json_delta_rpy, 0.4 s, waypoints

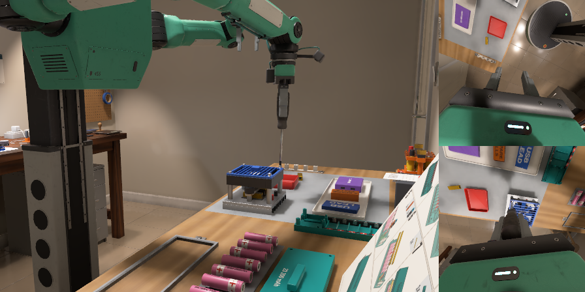R 588 124 245, -1 -1 -100, 37 -93 0, 29. L 404 337 442, 0 -1 -100, -96 -28 0, 45. Base. Camera 877 -852 309, -43 89 -15, 90 44 -1

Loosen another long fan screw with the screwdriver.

{"right": {"position": {"x": -0.1, "y": 1.0, "z": 7.1}, "rotation": {"roll": 0.3, "pitch": 0.3, "yaw": -6.1}, "grip": 0.00}, "left": {"position": {"x": 0.5, "y": 0.0, "z": -0.3}}, "base": {"forward": 0.2, "left": -0.6, "turn_left": 0.0}}
